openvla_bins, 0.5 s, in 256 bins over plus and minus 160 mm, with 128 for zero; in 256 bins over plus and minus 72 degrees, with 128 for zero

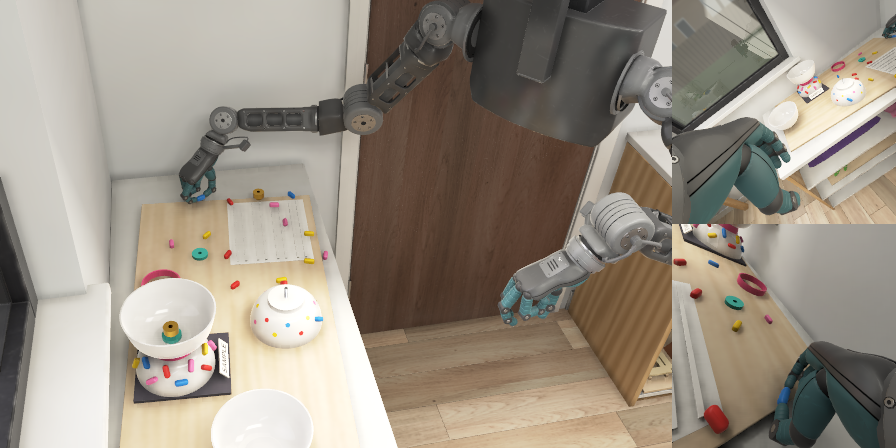R -358 -63 1902, -6 79 62, -70 41 -59, 12, tips 17 27 106, 18 64 108, 7 44 68, -10 41 61. L 321 150 1219, -4 78 63, 98 -9 18, 40, tips 15 -19 125, 23 -74 125, 6 -74 125, -10 -40 66. Base. Camera 1183, 4 -78 -63

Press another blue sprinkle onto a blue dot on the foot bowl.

163 130 63 105 144 118 26 128 128 128 128 128 128 128 128 128 128 128 128 128 128 128 128 128 128 106 128 128 128 128 128 128 128 128 128 128 128 128 128 128 128
